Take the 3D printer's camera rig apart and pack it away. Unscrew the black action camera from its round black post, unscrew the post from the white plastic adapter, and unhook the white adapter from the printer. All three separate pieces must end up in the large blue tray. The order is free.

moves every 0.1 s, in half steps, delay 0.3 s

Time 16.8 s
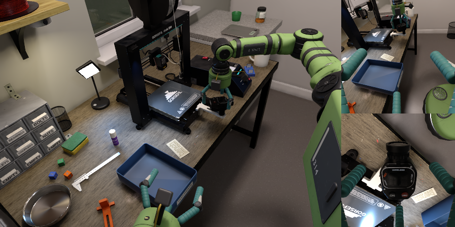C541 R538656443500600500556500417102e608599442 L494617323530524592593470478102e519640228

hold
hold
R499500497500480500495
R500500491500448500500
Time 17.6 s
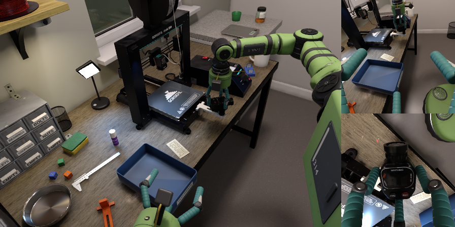C541 R538656442500600500564500424063e608599442 L494617322530524592593470478102e519640227

R521500486499336502500
R522500491500334500500
R524500497500334500500e524478497
R526500502500334500500e525476495
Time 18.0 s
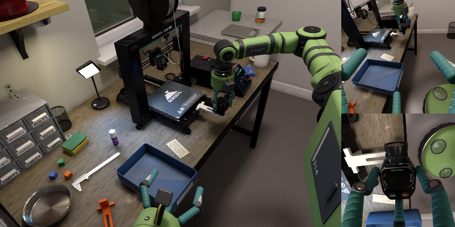C541 R540656439500600500600500491063e609597442 L494617322530524592593470478102e519640228

R525500508499334502500e528478494
R522500514499334502500
R520500519499334502500
R513502522500334500500
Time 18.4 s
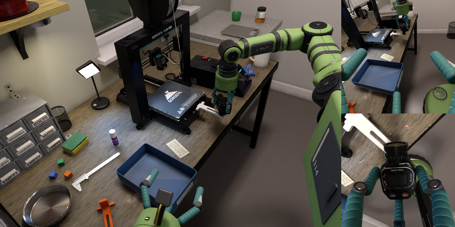C541 R544656439500600500570500571063e613593442 L494617322530524592593470478102e519640228

R508502524500332500500
R503502526500332500500
R497502528500332500500
R491502527499334502500
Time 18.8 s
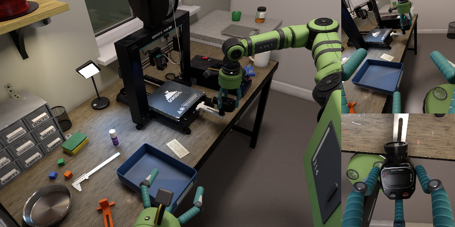C541 R547656441500600500489500599063e616590441 L494617322530524592593470478102e519640227

R488502523500342500500
R484502519500356500500
R486502513500388500500
R490502506500430500500
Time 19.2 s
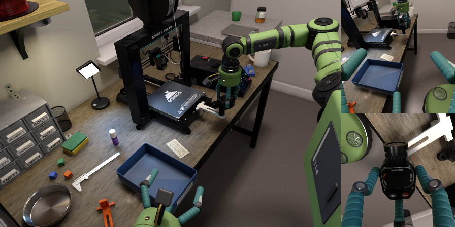C541 R547655445500600500416500554063e616590441 L494617322530524592593470478102e519640227

hold
R497502501
hold
hold
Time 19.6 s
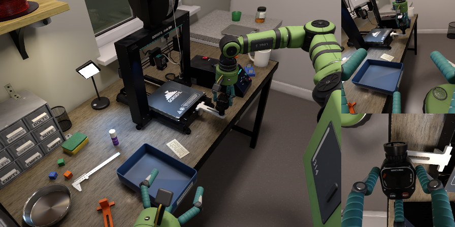C541 R545655447500600500400500498063e614592441 L494617322530524592593470478102e519640227

R500502500498500499518
hold
hold
R500500500500500500500
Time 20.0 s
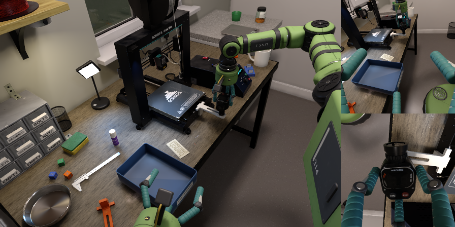C541 R545655447500600500400500496063e614592441 L494617322530524592593470478102e519640227

R500498500500506500521
R500492500500534500500
R500486500500572500500
R500482500500612500500
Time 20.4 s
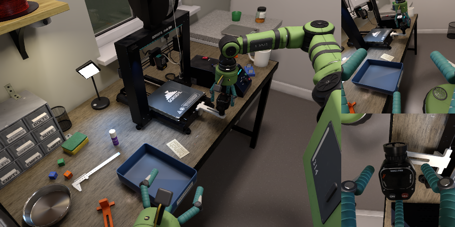C541 R545656447500600500400500496084e614592441 L494617322530524592593470478102e519640227

R500482500500640500500
R500488500500656500500
R500494500500662500500
R500498500500666500500
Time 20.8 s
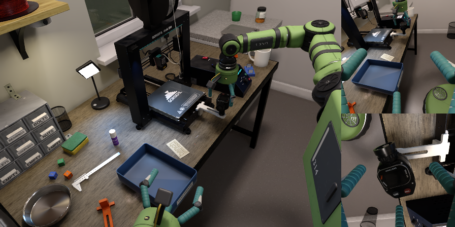C541 R545654447500600500406500533102e614592441 L494617323530524592593470478102e519640227

R500500500498666499500
R500500500498666499500
R500500500498666499500
R500500500500666500500
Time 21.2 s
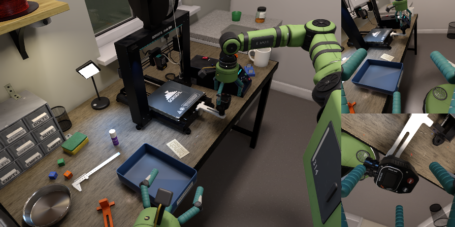C541 R545653447500600500464500593102e614591441 L494617323530524592593470478102e519640227

R500500500501666498500
R500500500501666498500
R500500500498666499500e500510504
R500500500498666499500
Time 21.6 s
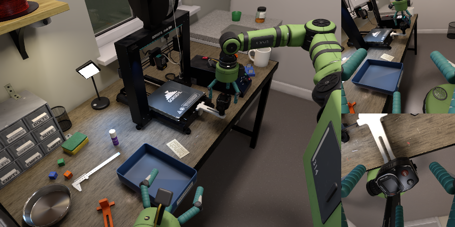C541 R545653447500600500549500587102e614591441 L494617323530524592593470478102e519640228

R499500502500666500500
R500506500500666500500
R500514500500664500500
R500518500498652499500
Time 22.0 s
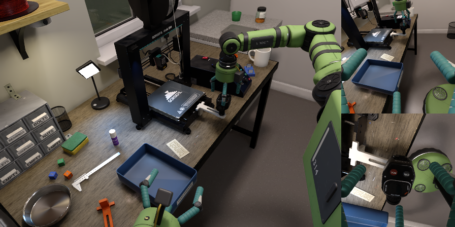C541 R545653447500600500599500516102e614592441 L494617322530524592593470478102e519640228

R500518500498632499500
R500512500500592500500
R500506500500552500460
R500502500500520500460
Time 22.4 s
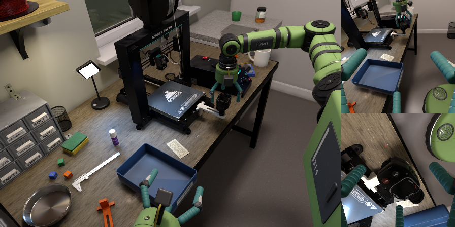C541 R545654447500600500577500436102e614592441 L494617322530524592593470478102e519640227

R500500500500506500460
R500500500500500500466
hold
hold
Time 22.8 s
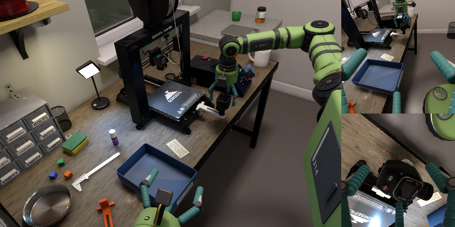C541 R545656447500600500554500416083e614592441 L494617322530524592593470478102e519640227

R497502501500494500500
R494502504500466500495
R488502505500428500500
R482502504500388500500
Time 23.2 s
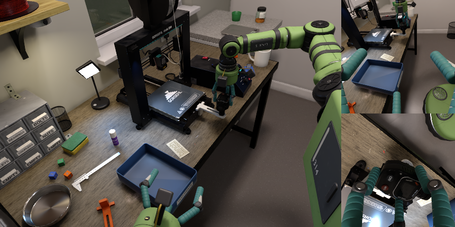C541 R545655447500600500554500416063e614592441 L494617322530524592593470478102e519640228

R477502502500360500500
R475502496501344503500
R475502492499338502500
R476502486499334502500
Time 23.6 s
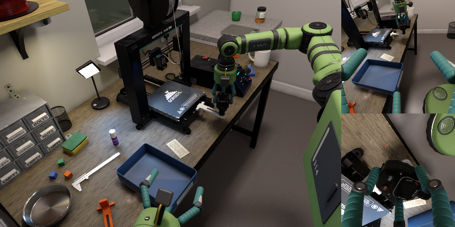C541 R543655448500600500581499442063e613593442 L494617322530524592593470478102e519640227

R480502483500334500500
R484502478499334502500
R490502475499334502500
R496502473499334502500
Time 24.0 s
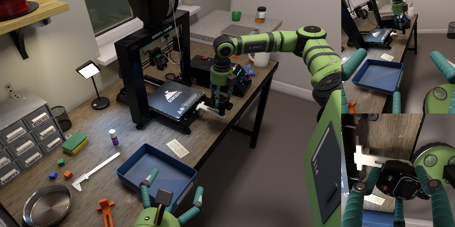C541 R539655447500600500597500524063e609597442 L494617322530524592593470478102e519640227

R502502474499332502500
R508502475499334502500
R512502477497334501500
R516502481498334499500
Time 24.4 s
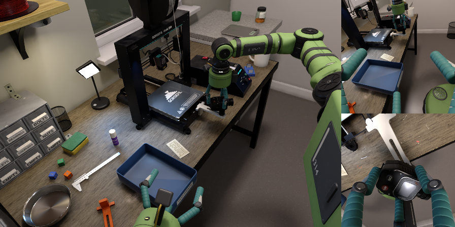C541 R538655443500600500543499590063e608598442 L494617322530524592593470478102e519640227

R521502486498332499500
R524502492498332499500
R526502497498336499500
R523502503498348499500
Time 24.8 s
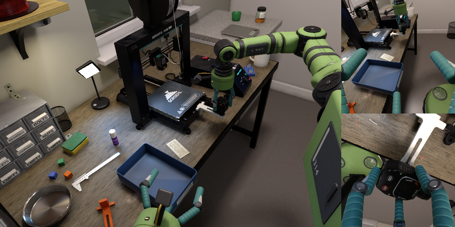C541 R540655439500600501457499590063e609597442 L494617322530524592593470478102e519640227

R520502505500368500500
R512502506498410499500
R506502505498450499500
R501502503498480499500
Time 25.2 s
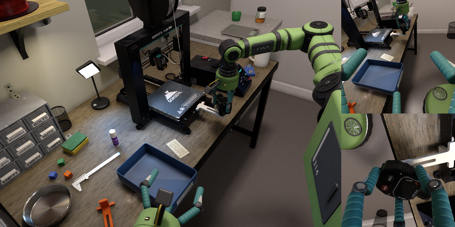C541 R544655439500600500403500526063e613593441 L494617322530524592593470478102e519640228

hold
hold
hold
R500502500500500500519
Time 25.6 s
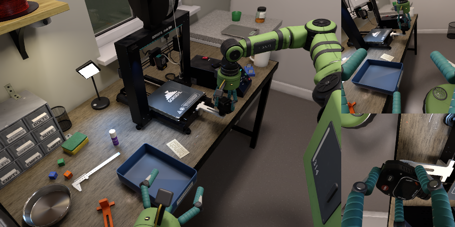C541 R545655439500600500400500496063e615591441 L494617322530524592593470478102e519640228

hold
hold
hold
R500496500498518499520
R500490500498550499500
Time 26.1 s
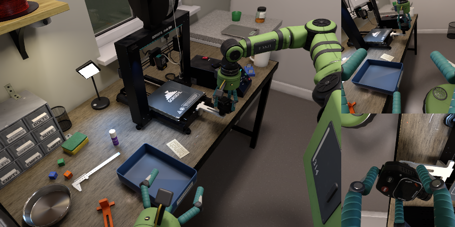C541 R545655439500600500400500495077e615591441 L494617322530524592593470478102e519640228

R499484502498588499500
R500482500500624500500
R500486500500648500500
R500490500500660500500e504506502
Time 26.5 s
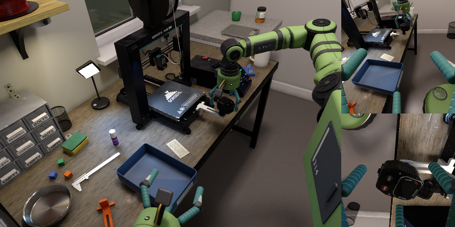C541 R545655439500600500400500503102e615591441 L494617322530524592593470478102e519640227

R500496500500664500500e500508500
R500498500498666499500
R500500500499666497500
R500502500499666497500
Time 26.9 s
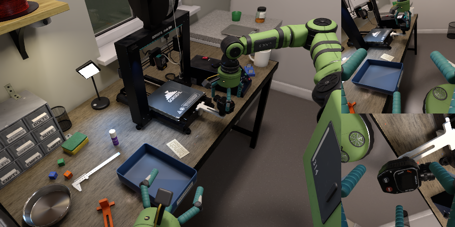C541 R545653439500600500426500567102e615590441 L494617322530524592593470478102e519640227

R500500500501666498500
R500500500500666500500
R500500500500666500500
R500500500500666500500
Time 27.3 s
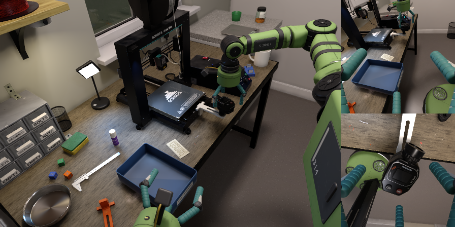C541 R545652439500600499505501600102e615591441 L494617322530524592593470478102e519640227

R500500500498666499500
R500500500498666499500
R500504500498666499500
R502510501500666500500
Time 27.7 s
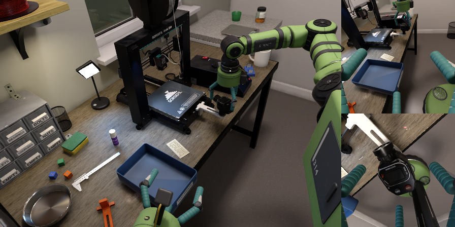C541 R545652439500600500581500559102e615591441 L494617322530524592593470478102e519640227

R502516501501658498500
R500518500500642500500
R500516500500608500500
R500510500500568500500
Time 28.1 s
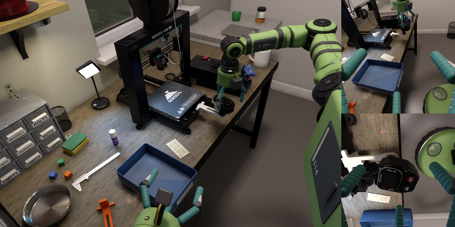C541 R545653439500600499597500474102e615591441 L494617322530524592593470478102e519640227

R500504500500532500460
R500500500500510500460
R500500500500502500460
R500500500500500500470
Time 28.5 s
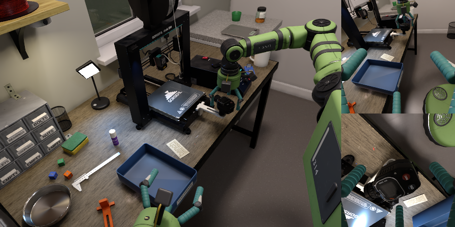C541 R545655439500600500561500421102e615591441 L494617323530524592593470478102e519640227

hold
hold
R501502503498480499500
R506502505500448500495
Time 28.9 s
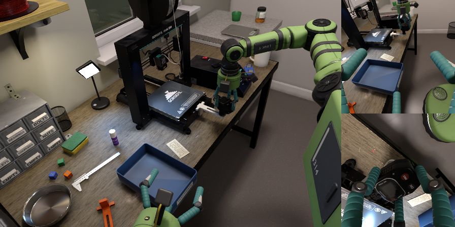C541 R545655439500600500557500418063e615591441 L494617322530524592593470478102e519640227

R510502512500406500500
R512502517500372500500
R509500522500350500500
R505500525500340500500
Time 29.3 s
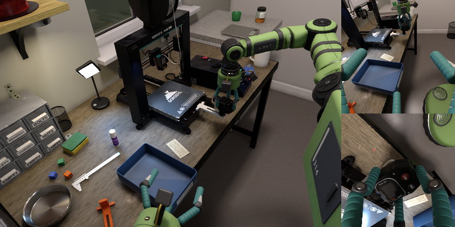C541 R546655440500600500567500426063e615591441 L494617322530524592593470478102e519640227

R500502527500336500500
R495502527500334500500
R489502526500334500500
R484502523500334500500
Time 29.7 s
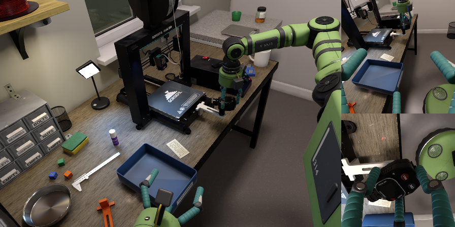C541 R547655443500600500600500495063e616589440 L494617322530524592593470478102e519640227

R479502519501334503500
R475502514501334503500
R473502509499334502500
R472502502500334500500
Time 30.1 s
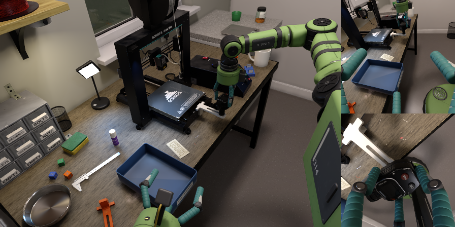C541 R546655447501600500567500574063e615590441 L494617322530524592593470478102e519640227

R473502495500334500500
R473502491499334502500
R476502486499334502500
R480502481499332502500
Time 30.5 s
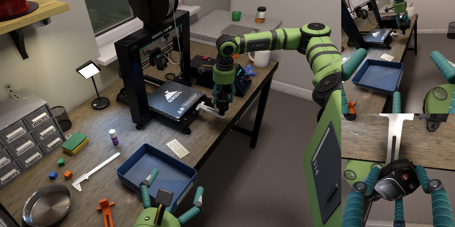C541 R542655448500600500485500599063e612594442 L494617322530524592593470478102e519640227

R486502479499340502500
R491502478500354500500
R496502482500388500500
R496502489500430500500
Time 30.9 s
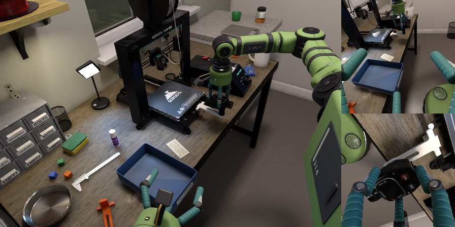C541 R539655446500600500414500551063e609598442 L494617322530524592593470478102e519640227

hold
R498502499
hold
hold
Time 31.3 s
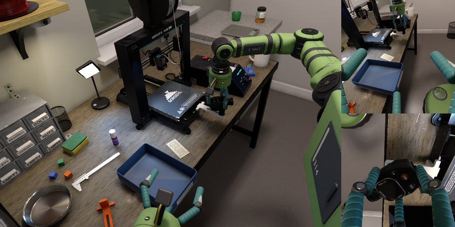C541 R538655443500600500400500494063e608599442 L494617322530524592593470478102e519640227

R499502502497500501518
hold
hold
R501500498500500500500
R501498498500506500521
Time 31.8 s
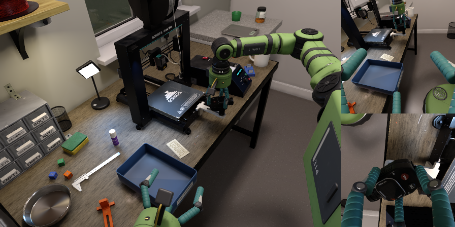C541 R538655443500600500400500492064e608599442 L494617322530524592593470478102e519640227

R501492498501534498500
R500488500500572500500
R500482500500612500500
R500482500500640500500
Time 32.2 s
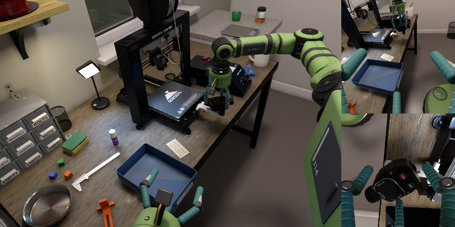C541 R538655443500600500400500492091e608599442 L494617322530524592593470478102e519640227

R500486500500656500500
R500494500498664499500
R500498500498666499500
R500500500498666499500
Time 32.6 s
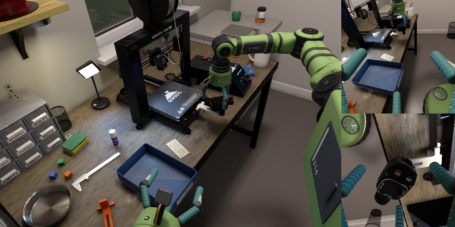C541 R538653443500600500408500539102e608598442 L494617323530524592593470478102e519640227

R500500500501666498500
R500500500501666498500
R500500500501666498500
R500500500500666500500
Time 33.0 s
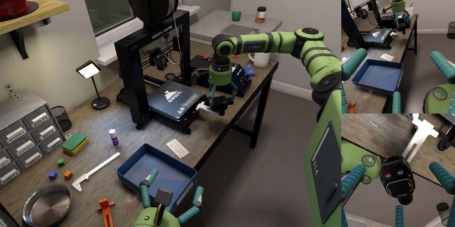C541 R538652443500600499471500596102e608598442 L494617323530524592593470478102e519640227

R500500500500666500500
R500500500500666500500
R500500500498666499500
R500502500498666499500
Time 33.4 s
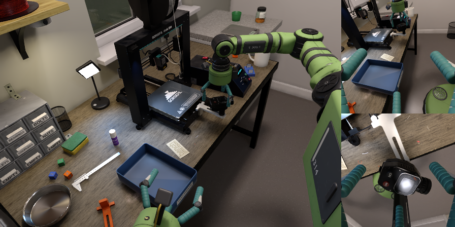C541 R538652443500600500556500583102e608599442 L494617322530524592593470478102e519640227

R500508500498666499500
R500514500500664500500
R500518500500652500500
R500518500500632500500
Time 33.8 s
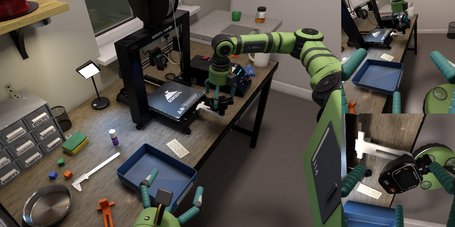C541 R538652443500600500600500509102e608599442 L494617322530524592593470478102e519640227

R500512500500592500500
R500506500500552500460
R500502500500520500460
R500500500500504500460
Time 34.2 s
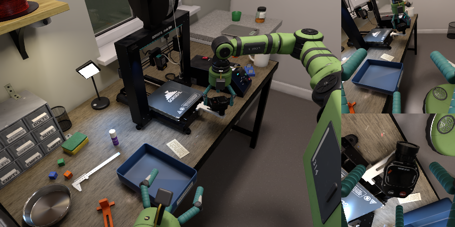C541 R538654443500600500574500432102e608599442 L494617322530524592593470478102e519640227

hold
hold
R500500500500500500500
R500500500500494500495
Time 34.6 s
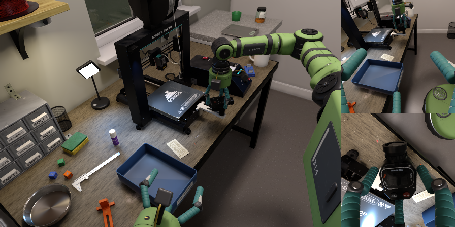C541 R538655443500600500557500418063e608599442 L494617322530524592593470478102e519640227

R500502496500466500500
R503500490500428500500
R506500483500388500500
R510500480499360502500
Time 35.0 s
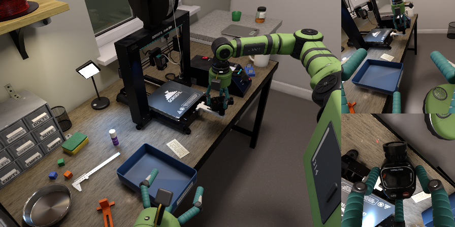C541 R538655443500600500558500418063e608599442 L494617322530524592593470478102e519640227

R516500481499344502500
R519500485499338502500
R523502489500334500500
R525502495500334500500
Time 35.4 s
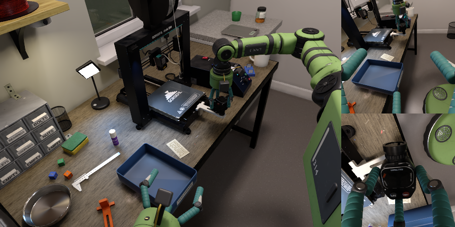C541 R539655440500600500593500463063e608598442 L494617322530524592593470478102e519640227

R526502502500334500500
R526502506499334502500
R522500514499334502500e526474493
R520500519499334502500
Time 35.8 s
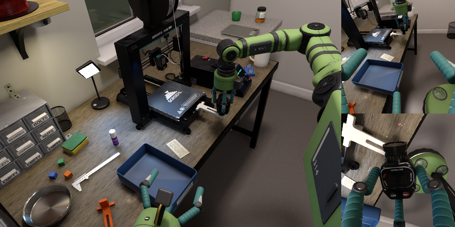C541 R543655438500600500588500548063e612594442 L494617322530524592593470478102e519640227

R513500522499334502500
R510502525499334502500
R504502527499332502500
R498502526499332502500
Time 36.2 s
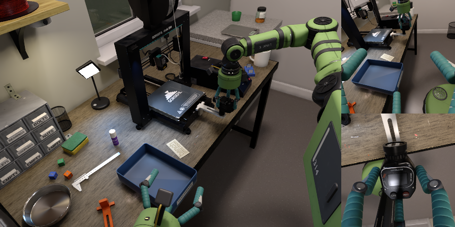C541 R546655440500600500518500598063e615589441 L494617322530524592593470478102e519640228

R492502525499332502500
R487502525500336500500
R484502519500348500500
R484502514500368500500
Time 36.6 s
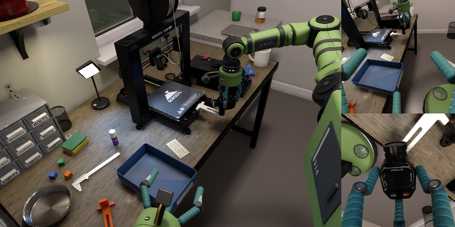C541 R547655444500600500435500576063e616588440 L494617322530524592593470478102e519640228

R487502509500410500500
R493502505500450500500
hold
hold
